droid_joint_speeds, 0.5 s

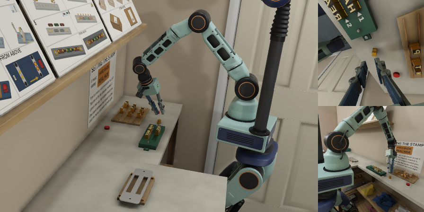R joints -13 38 -3 101 -21 64 109, 448 -21 897, -27 -41 -87, 95 2 -31, 24. Torso joints 346. Base. Camera -293 1864 1665, 34 -87 -35, -91 -40 10

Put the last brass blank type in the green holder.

[0.56, -0.28, 0.41, 0.36, -0.01, -0.46, -1.38, 0.83, 0.002, 0.000, 0.000, 0.000]
